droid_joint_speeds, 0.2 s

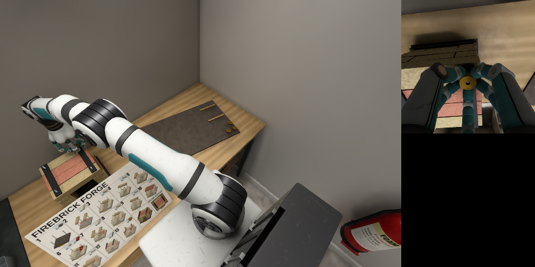R joints -18 63 50 0 67 168, 748 221 180, 0 0 -100, -86 -50 0, 23, tips 0 -20 147, 19 -6 147, 12 15 147, -12 16 147, -20 -7 146. Torso joints 781. Base. Camera -3 136 900, 43 -43 -79, -70 -71 0

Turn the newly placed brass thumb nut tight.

[-0.01, -0.01, 0.02, -0.02, -0.01, -0.23, 0.85, 0.000, -0.009, -0.002, 0.005, -0.002, -0.002, 0.000, 0.000, 0.000, -0.007, 0.004, -0.002, -0.005, -0.001, -0.002, 0.000, 0.000, 0.000, 0.00]
